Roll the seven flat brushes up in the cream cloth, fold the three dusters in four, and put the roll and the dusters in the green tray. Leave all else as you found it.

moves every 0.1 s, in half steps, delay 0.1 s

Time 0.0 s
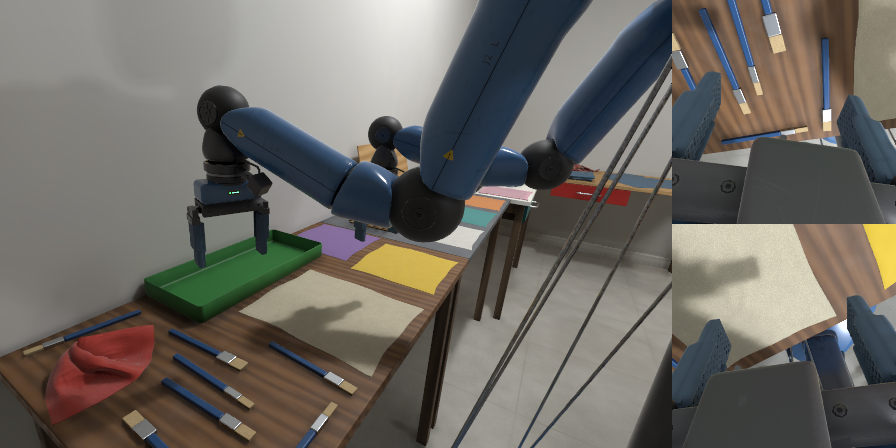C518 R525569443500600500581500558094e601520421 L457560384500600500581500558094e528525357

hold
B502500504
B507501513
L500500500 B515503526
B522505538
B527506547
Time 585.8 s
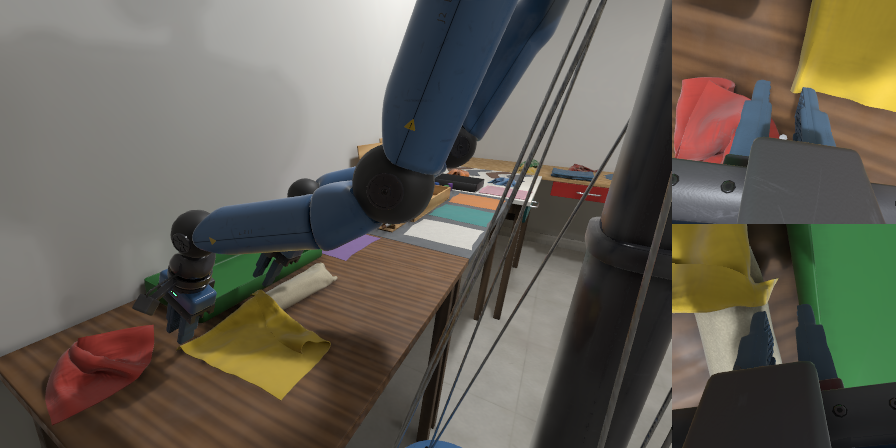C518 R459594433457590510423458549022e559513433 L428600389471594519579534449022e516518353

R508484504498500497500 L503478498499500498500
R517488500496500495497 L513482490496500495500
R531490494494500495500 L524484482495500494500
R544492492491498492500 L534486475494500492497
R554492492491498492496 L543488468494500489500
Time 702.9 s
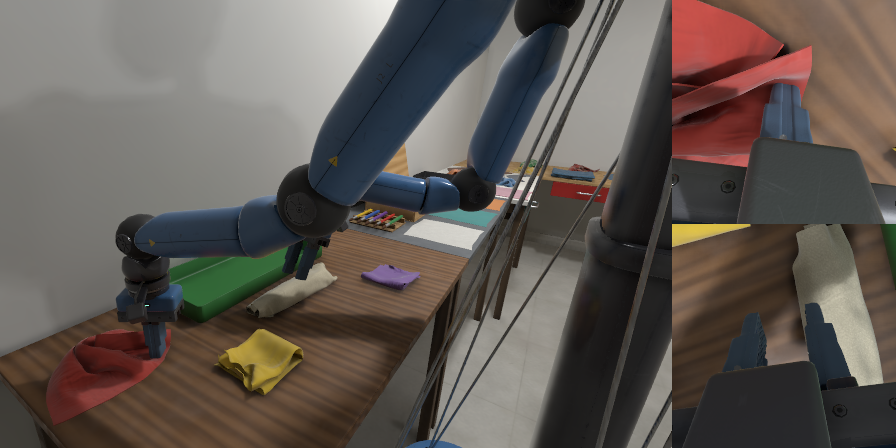C518 R478588425471591469425499567033e574537438 L421610385499600500600501506000e494528360

L536506508500518500500
L534506509502516499500
L533506510500516497500
L531506514499518498500
L532506516499520498500
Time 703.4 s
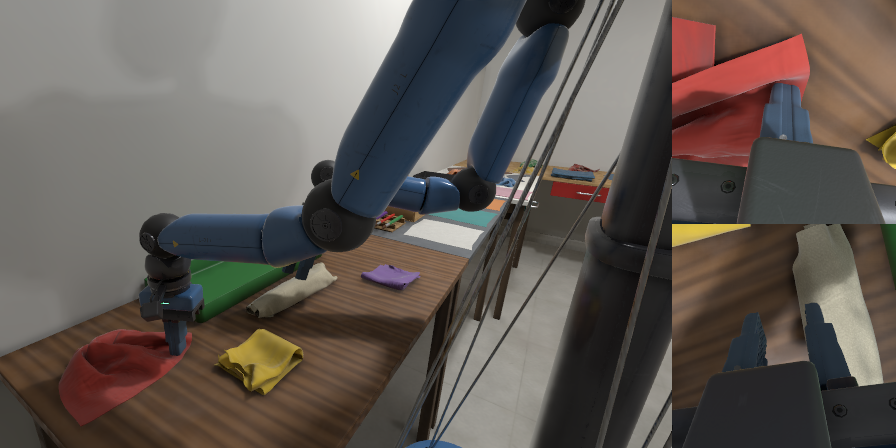C518 R478588425471591469425499567033e574537438 L429610388499600500599501490000e502531359

L534506519502522499500
L536506521502522499500
L534506519499522498500
L533506520499522498500
L530506520502520499500
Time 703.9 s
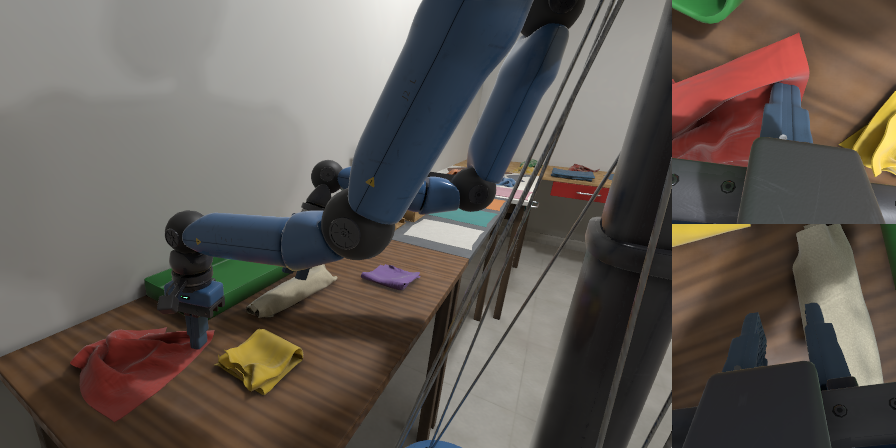C518 R478588425471591469425499567033e574537438 L436610392499600500596501472000e507533359

L528506517502518499500
L525506514499518498500
L520506510499516498500
L512506506502512499500
L508506504502508499500
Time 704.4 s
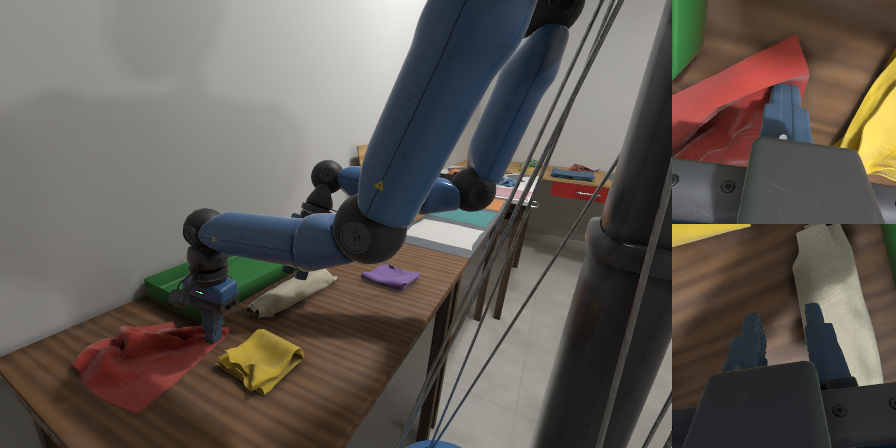C518 R478588425471591469425499567033e574537438 L442610396499600500590501456000e511535359

L506506501
hold
hold
L504498499
L504490499
L503480500
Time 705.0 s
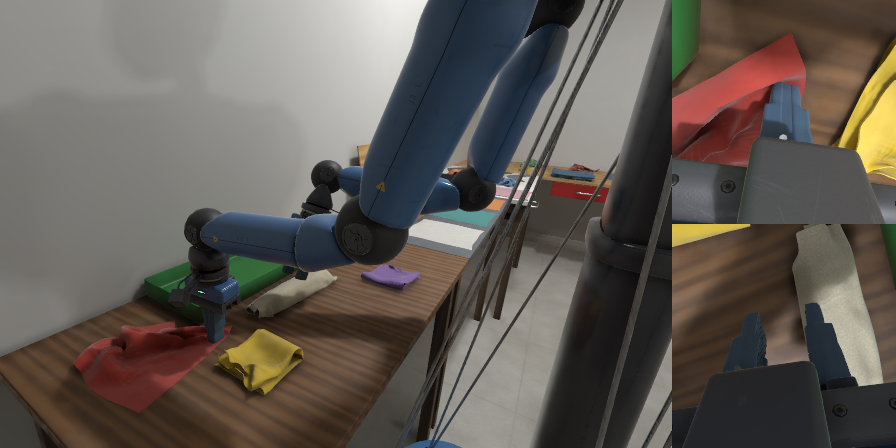C518 R478588425471591469425499567033e574537438 L443610396500600500589500455000e511535359

R500498500 L502470499500500500510
L502460493500500500507
L502454489500500500510
L501450482500502500500
L499448476499502498515
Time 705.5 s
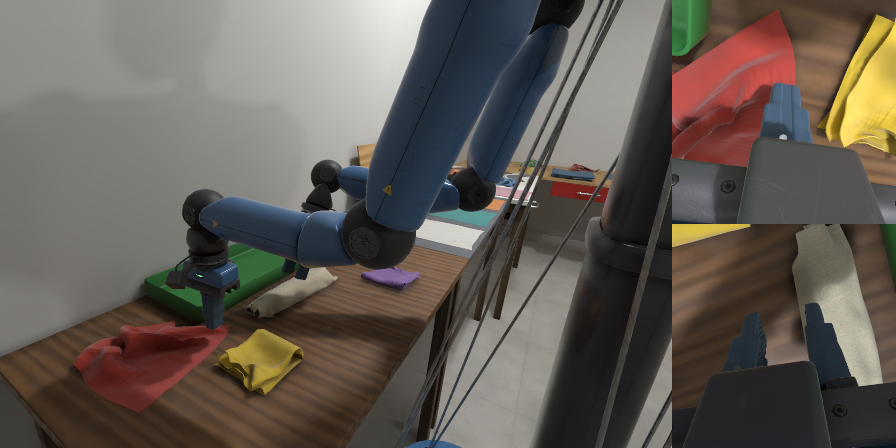C518 R478588425471591469425499567033e574537438 L443600395500600501589501455004e514536358

L495454474
L490466473500502500514
L483478468
L476488461500504500503
L469494451
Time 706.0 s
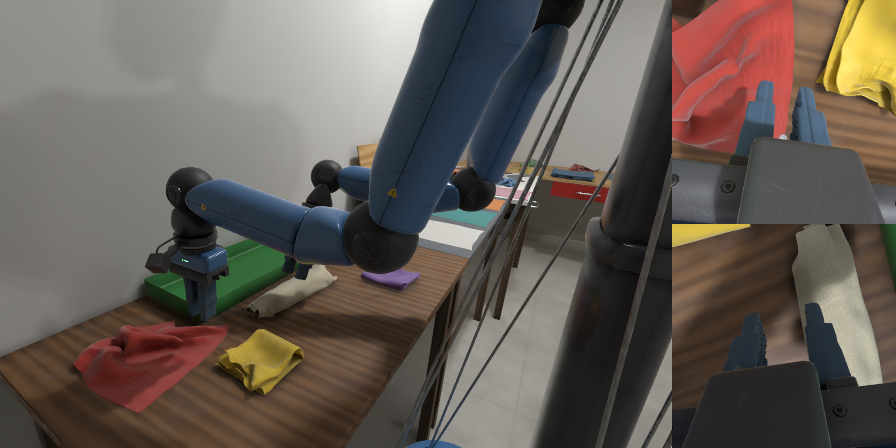C518 R478588425471591469425499567033e574537438 L440590387500600501588500453021e514536355

L463494443500504500504
L458494437500504500500
L455496433498504501503
L454496432498504501500
L457496435500504500503
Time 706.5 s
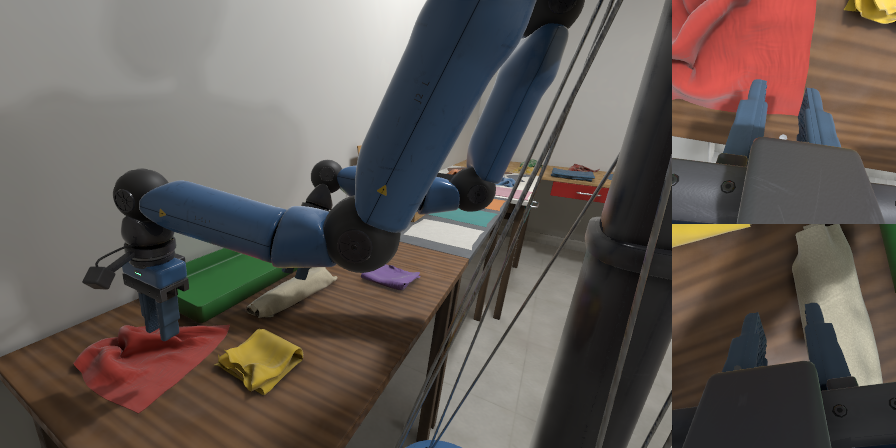C518 R478588425471591469425499567033e574537438 L429589370500600501586501449028e508535353

L460496443500504500500
L467498452498504501503
L477498465498504501500
L486498478
L494498489
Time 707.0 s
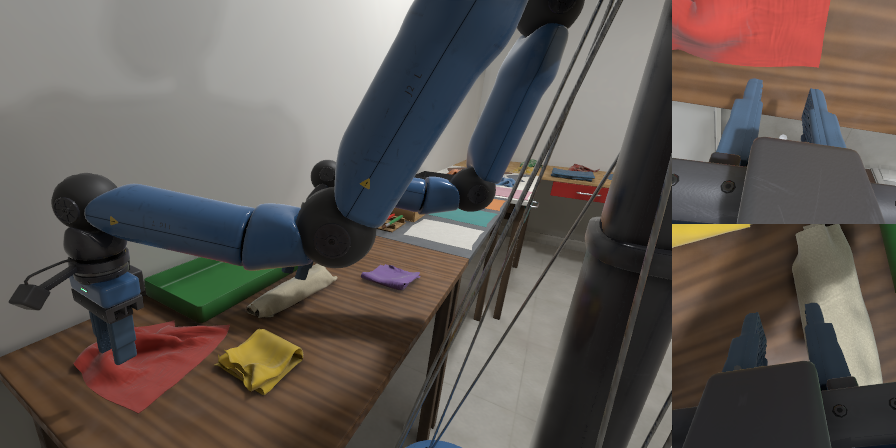C518 R478588425471591469425499567033e574537438 L419588356500600501584500446034e499531349

hold
L500500500
L500500500
R499500498
R496498495502496499500 L501498502
R492496493504490499500 L503496500
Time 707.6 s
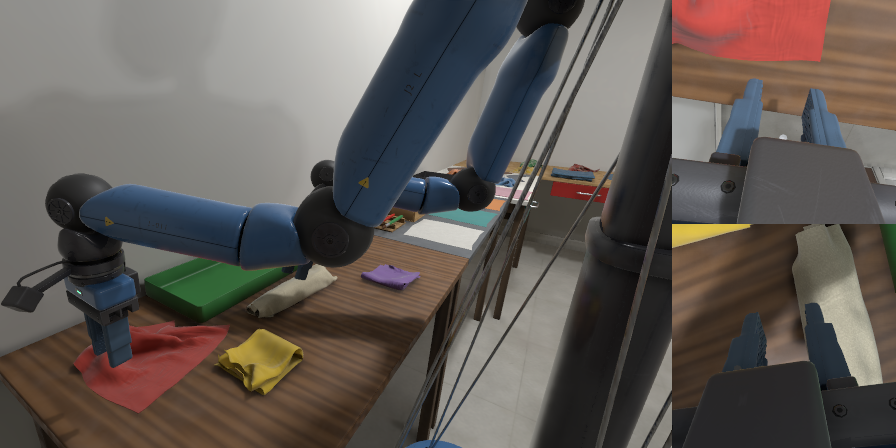C518 R478588425472591469425499566033e574537438 L419588356500600500584500446034e499531349

R483494488506488498500 L506492501500498500500
R476490481508486497500 L508490501500496500500
R468486474509484496500 L511488502499496498500
R462484469509484496500 L511486502500496500500
R456484468509484496500 L511484502500496500500
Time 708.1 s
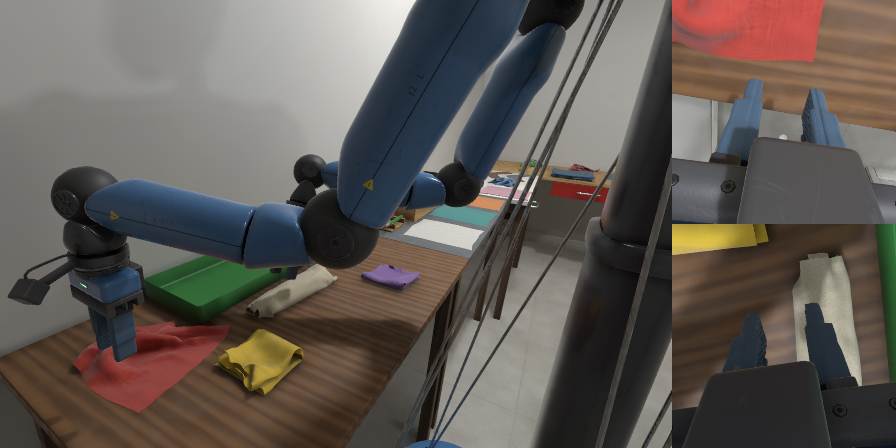C518 R470585419479594472416498554033e562533436 L421585356500600500586500449034e501532349

R455482466509482496500 L514482502500496500500
R453480463509482496500 L514482502500496500500
R451480461508482494500 L514482502500496500500
R453480463509482496500 L514482502499496498500
R454480465509480496500 L514482502499496498500
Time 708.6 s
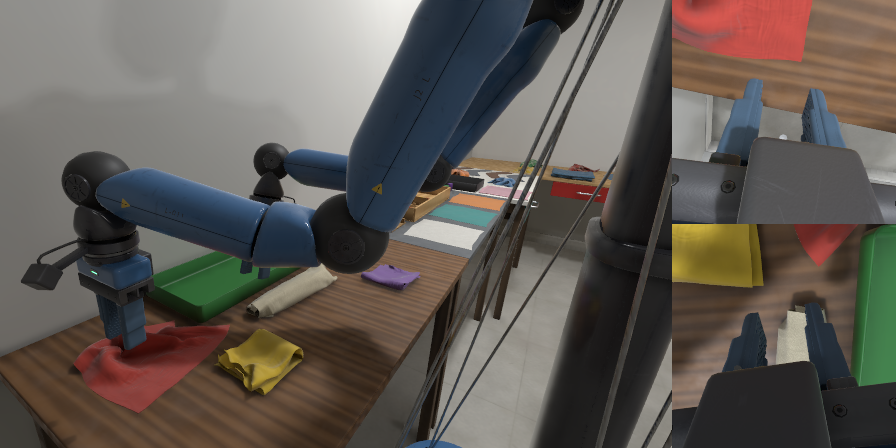C518 R458581410488597477409498541033e547526432 L425581357500600500588500452034e503533349

R455482466509482496500 L514484502502496499500
R460484470508484497500 L511484502502496499500
R466486475508484497500 L511486502500496500500
R472488479508486497500 L510490503
R479490486506488498500 L506492501500498500500
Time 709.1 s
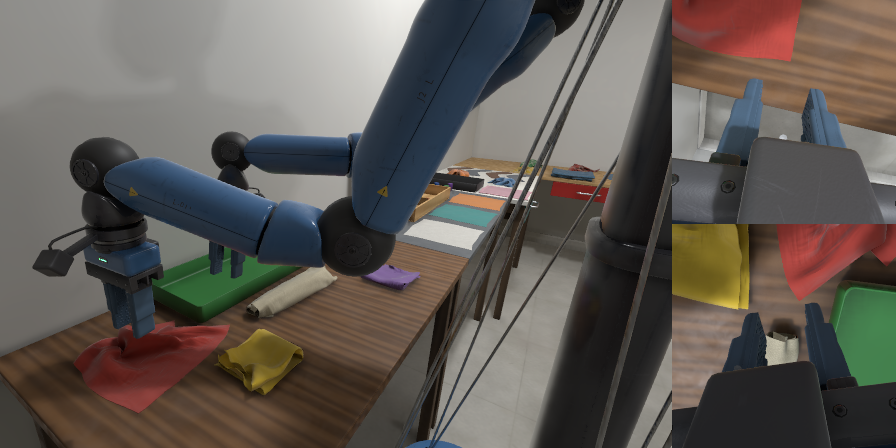C518 R447577402495598483403499525033e530511425 L428577358500600500589500455034e506534349

R488494491504490499500 L503494500
R495496496503494498500 L503496500500498500500
R500498500502498499500
hold
L500500500
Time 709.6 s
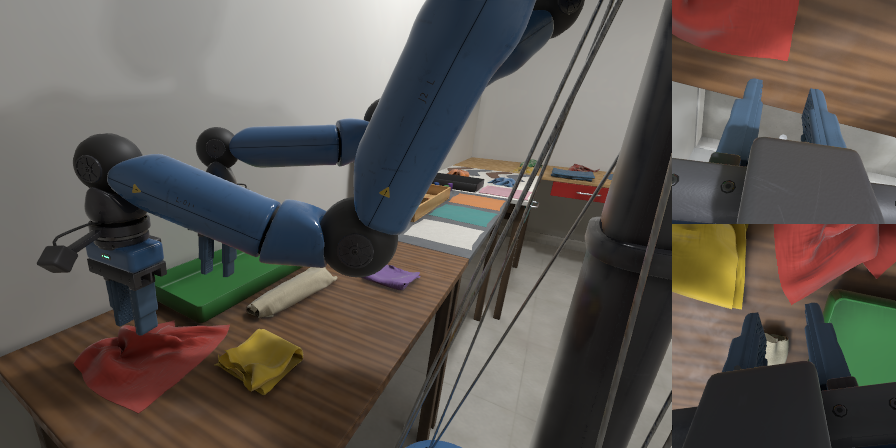C518 R445576400497599486402500519033e524504423 L429576358500600500590500456034e506534349

R500500500
R500508500e500508500 L500508500e498508501
R500522500e500524500 L500522500e500522500
R500536500e501538502 L500536500e500536500
R500546500e500542500 L500546500e500542500
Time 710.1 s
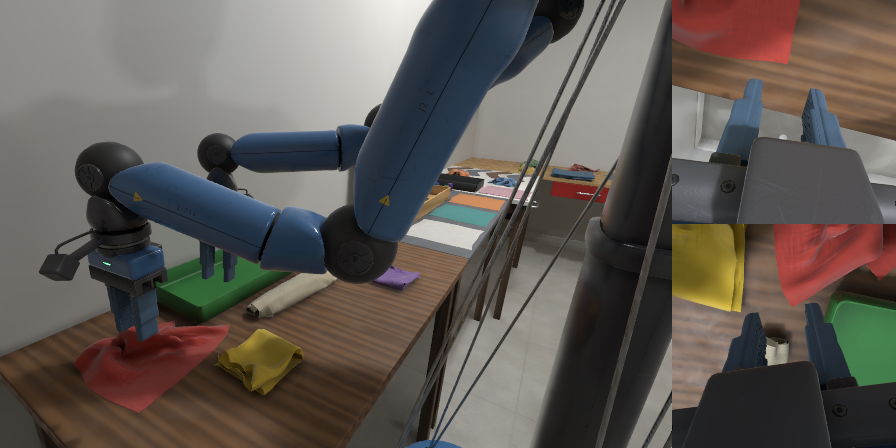C518 R445581400497599486402500519033e524508423 L429581358500600500590500456034e506539349

R500552500e497540500 L500552500e502542499
R500548500e497538500 L500548500e502542499
R500542500e500540500 L502540499e500540500
R500538500e500540500 L502538499e500540500
R500536500e501542502 L500536500e500540500
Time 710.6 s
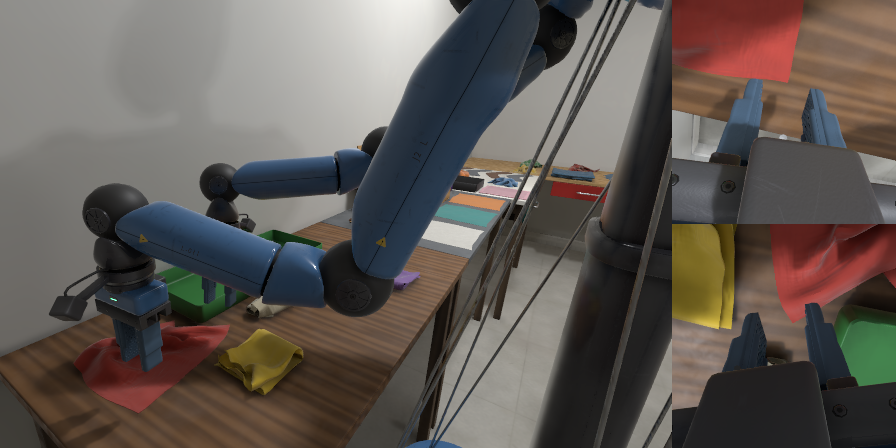C518 R445592400497599486402500519033e523517423 L429592358500600500590500456034e506548349

R500538500e500542500 L500540500e498540501
R500540500e500542500 L500540500e500540500
R500534500e503544500 L500534500e498540501
R500520500e504538502 L500518500e496532501
hold
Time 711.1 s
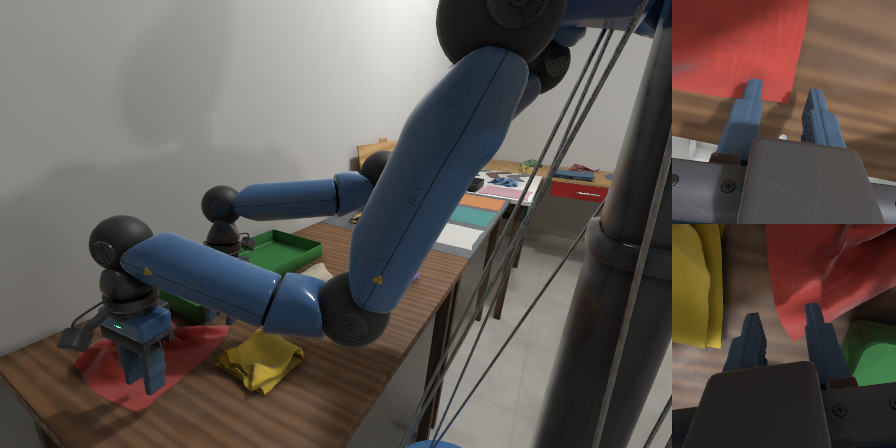C518 R445603400497599486402500519033e524531423 L428603358500600500590500456034e506561349

hold
hold
hold
hold
R501504502500498500500 L500506500
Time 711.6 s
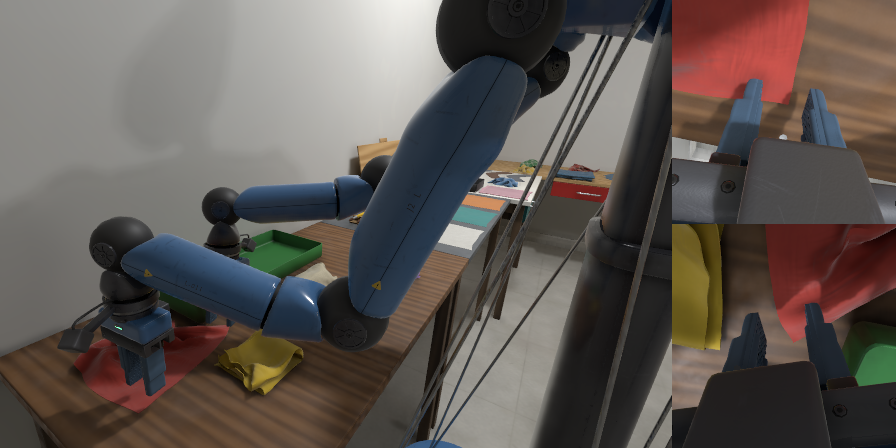C518 R445603400497599486402500519033e524531423 L429602358500600500590500456034e506561349

R501508502500496500500 L501510502
R502514503500496500500 L503516500
R501518504500496500500 L502520499
R502520506500494500500 L500522500
R501518504500494500500 L500522500
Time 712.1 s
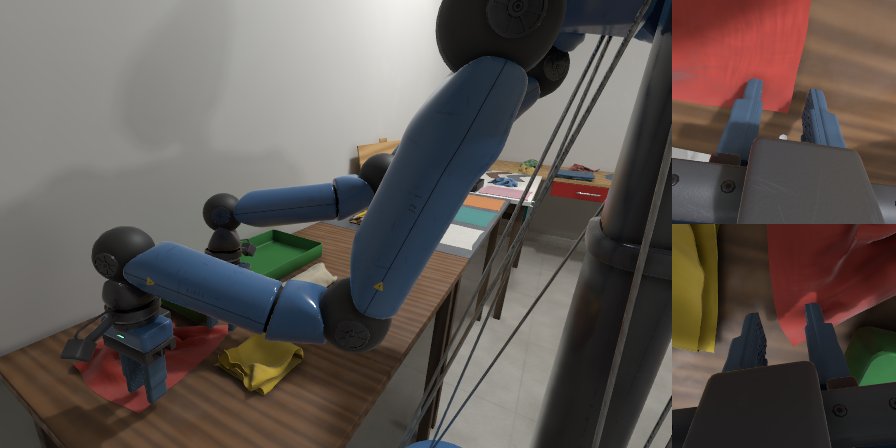C518 R445606401498599486401500515033e523530423 L429606358500600500590500456034e507562349

R502516503500496500500 L501518502
R501510502500496500500 L500512500
R501506502
hold
hold
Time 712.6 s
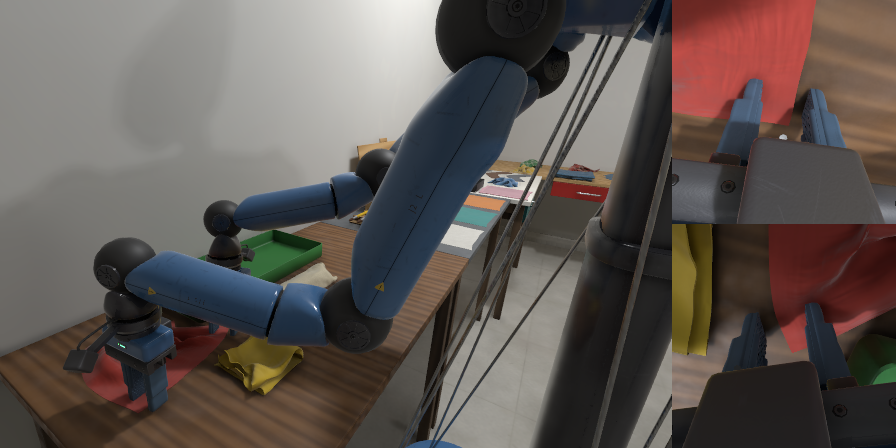C518 R445610402499599486401500512033e521528423 L429610358500600500590500456034e507562349

hold
R500502500 L503502500
R500506500 L503506500
R500508497
R502508499
R502508499 L500504500
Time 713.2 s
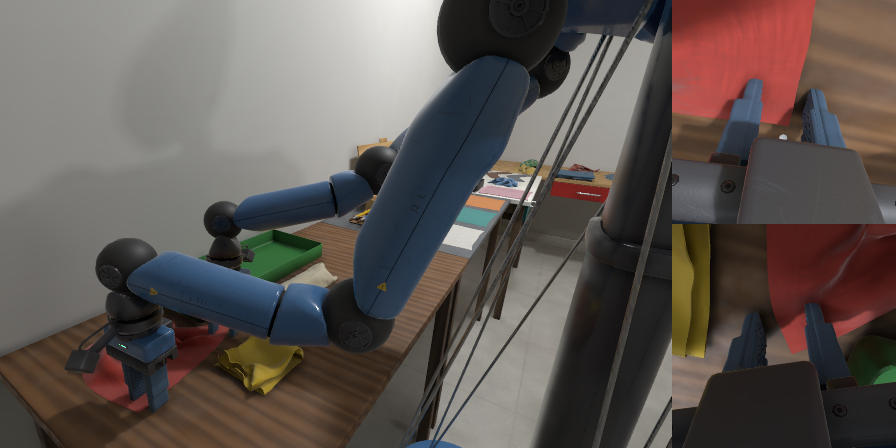C518 R445610402498599486401500512033e521526423 L429610358499600500590501456034e508562349

hold
R503508500500500500492 L500504500499500498491
hold
hold
hold
R504508499
